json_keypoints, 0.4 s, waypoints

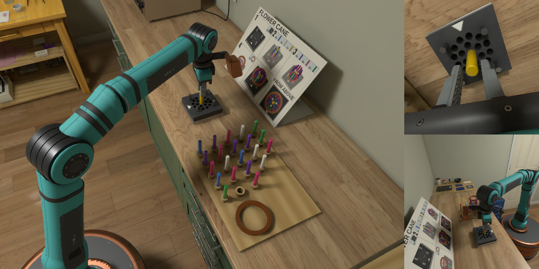R 647 460 107, 0 0 -100, 0 100 0, 28. Camera 444 -363 861, 15 62 -77, 97 -24 0
{"arm": {"points": [647.4, 459.2, 226.6, 647.1, 436.0, 106.5, 647.2, 483.6, 106.7]}}

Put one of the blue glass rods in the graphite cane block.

{"arm": {"points": [642.6, 440.4, 246.0, 642.7, 416.5, 126.0, 642.7, 464.1, 126.0]}}
